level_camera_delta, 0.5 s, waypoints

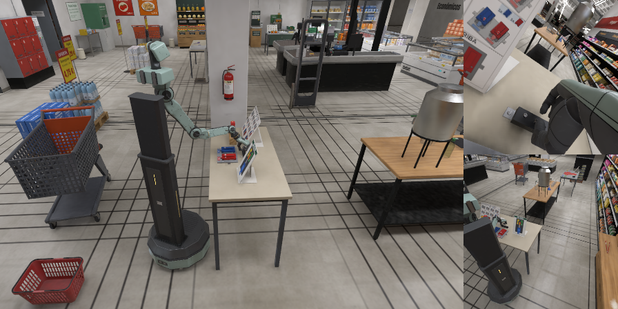R 111 1238 2082, 0 100 0, 100 0 -9, 5, tips 22 39 128, 24 74 131, 8 52 89, -13 48 80. Base. Camera 2133, 0 52 85, 100 0 0

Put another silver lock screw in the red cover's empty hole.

R500513501500500500498t500502500i500498500m499500500r500500499 B500500500
